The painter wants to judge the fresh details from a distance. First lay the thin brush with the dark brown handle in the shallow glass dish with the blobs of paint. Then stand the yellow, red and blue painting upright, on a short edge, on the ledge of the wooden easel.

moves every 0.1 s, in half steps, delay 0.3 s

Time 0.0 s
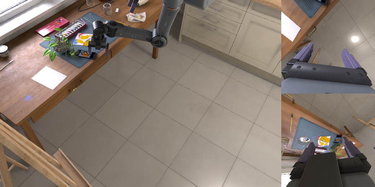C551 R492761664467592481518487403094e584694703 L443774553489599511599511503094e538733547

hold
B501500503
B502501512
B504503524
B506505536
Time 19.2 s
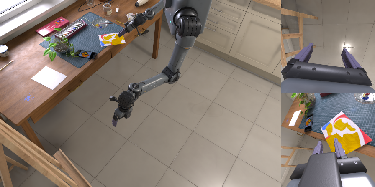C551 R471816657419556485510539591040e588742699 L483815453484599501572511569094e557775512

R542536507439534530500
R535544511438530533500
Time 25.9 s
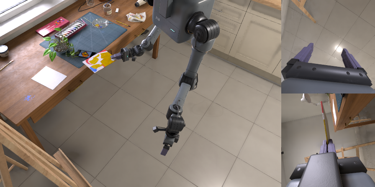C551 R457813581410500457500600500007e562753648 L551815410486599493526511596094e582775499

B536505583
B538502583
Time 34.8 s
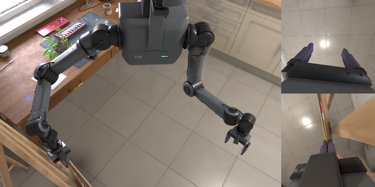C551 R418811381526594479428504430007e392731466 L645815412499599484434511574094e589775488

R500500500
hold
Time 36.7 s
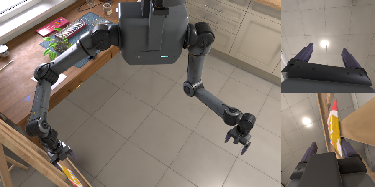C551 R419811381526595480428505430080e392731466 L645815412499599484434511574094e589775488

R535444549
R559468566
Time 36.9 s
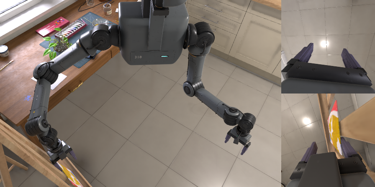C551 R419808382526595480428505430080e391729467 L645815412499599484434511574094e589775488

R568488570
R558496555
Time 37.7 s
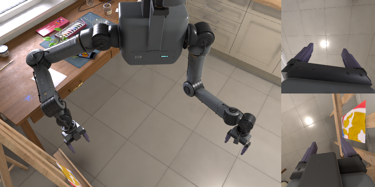C551 R435795400525595480428505430080e383719478 L645815412499599484434511574094e589775488

hold
hold
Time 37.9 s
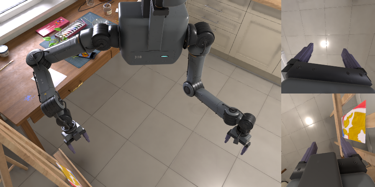C551 R435796400526595480428505430080e383719478 L645815412499599484434511574094e589775488

hold
hold
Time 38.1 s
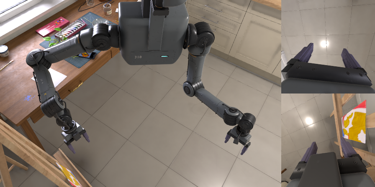C551 R435796400526595480428505430080e383719478 L645815412499599484434511574094e589775488

hold
hold
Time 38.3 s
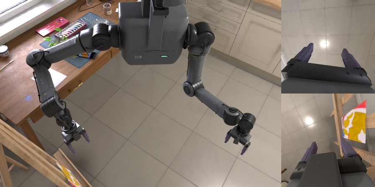C551 R435796400526595480428505430080e383719478 L645815412499599484434511574094e589775488

hold
hold
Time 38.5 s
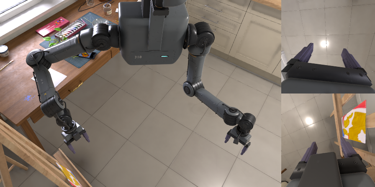C551 R435796400526595480428505430080e383719478 L645815412499599484434511574094e589775488

done
